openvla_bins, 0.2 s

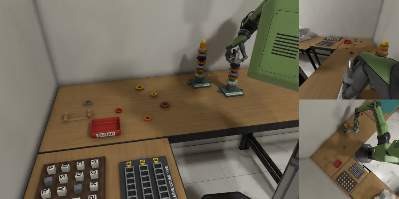R 448 -196 1204, 9 100 4, -99 9 -9, 32, tips 17 15 114, 16 79 116, 6 45 63, -10 43 55. Base. Camera 704, -2 -83 -56

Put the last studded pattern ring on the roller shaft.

127 124 132 130 132 131 86 128 127 128 128 128 127 128 128 128 128 128 128 128 128 128
